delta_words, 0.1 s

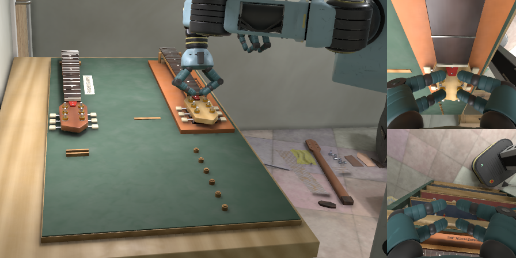R 222 471 1716, 0 100 0, 36 0 -93, 13, tips 19 -15 109, 19 15 109, -19 14 109, -19 -14 109. L 47 515 1389, 8 94 -34, 98 -1 22, 16, tips 19 16 109, 19 -16 109, -19 -17 109, -19 17 109. Base. Camera 574, 3 40 92, 100 -7 0

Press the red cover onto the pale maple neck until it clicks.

R right 0 close 1t500500500i500500500m500500500r500500500 L right 1 down 6 close 6t500495501i500504501m500505500r500495500 B500500500
